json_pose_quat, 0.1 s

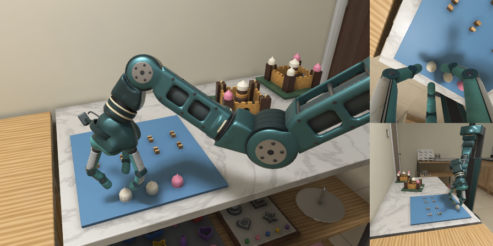R 610 120 67, 0 0 -100, -64 -77 0, 46, tips 0 -31 152, 27 16 153, -27 16 153. Base. Camera 283 528 514, 34 -78 -52, -92 -40 0
{"arm": {"position": [0.610, 0.120, 0.067], "rotation": [0.001, 0.939, -0.343, 0.001], "gripper": 0.046, "thumb": [0.000, -0.031, 0.152], "index": [0.027, 0.016, 0.153], "middle": [-0.027, 0.016, 0.153]}, "base": [0.000, 0.000, 0.000]}

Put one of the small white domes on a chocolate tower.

{"arm": {"position": [0.609, 0.120, 0.065], "rotation": [0.001, 0.941, -0.339, 0.001], "gripper": 0.044, "thumb": [0.000, -0.029, 0.152], "index": [0.025, 0.015, 0.153], "middle": [-0.027, 0.015, 0.153]}}
